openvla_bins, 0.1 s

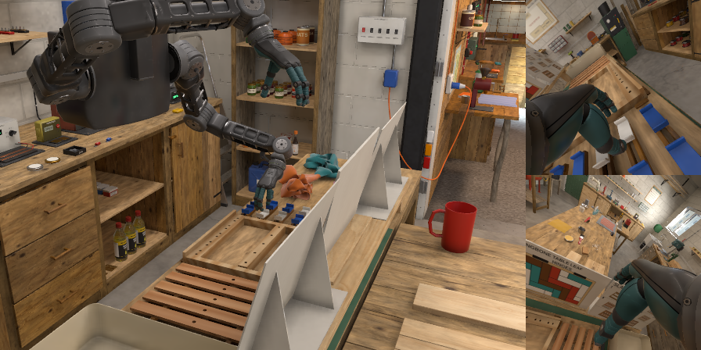R 51 -190 1282, -2 93 35, 81 22 -54, 96, tips 15 -12 123, 21 106 124, 4 106 125, -13 107 122. L 4 109 1940, -6 96 27, 43 -22 87, 56, tips 16 -11 124, 24 -83 125, 6 -82 125, -10 -40 66. Base. Camera 866, 2 -93 -35

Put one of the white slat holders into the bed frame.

128 128 128 128 128 128 255 128 128 128 128 128 128 128 128 128 128 128 128 128 128 128 128 128 128 149 128 128 128 128 128 128 128 128 128 128 128 128 128 128 128
